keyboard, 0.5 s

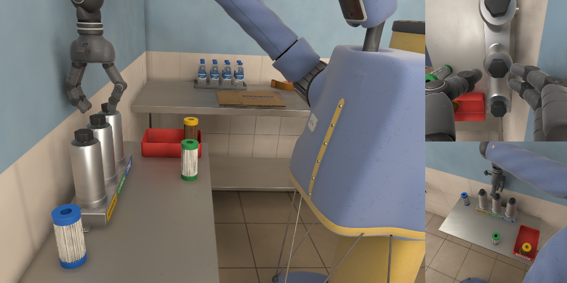R -295 246 815, 0 100 0, -100 0 3, 47, tips 0 -36 177, 15 34 178, -15 34 178. Base. Camera 511, 2 39 92, 100 -5 0

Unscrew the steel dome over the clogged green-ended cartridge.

> a3 f31 s2 x6 thumb 0 5 0 index 0 -4 0 middle 0 -5 0
